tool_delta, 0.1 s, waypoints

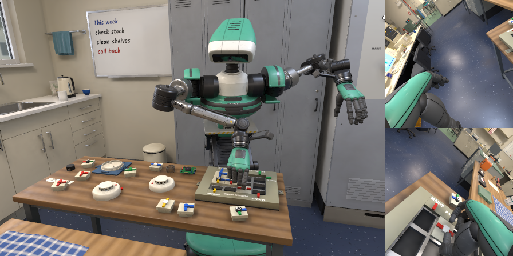R 166 450 784, 0 100 -3, -24 -3 -97, 12, tips 17 27 105, 18 65 105, 7 43 70, -10 40 62, -21 40 56. L 598 253 959, 1 100 0, 1 0 100, 96, tips 15 12 123, 21 -106 124, 4 -106 125, -13 -107 122, -28 -104 102. Base. Camera 1287, -1 28 96, 100 3 0

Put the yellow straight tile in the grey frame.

R481505480500500484505t500496501i499504502m500500504r500500503l500500502 L500500499500501499500 B500499500
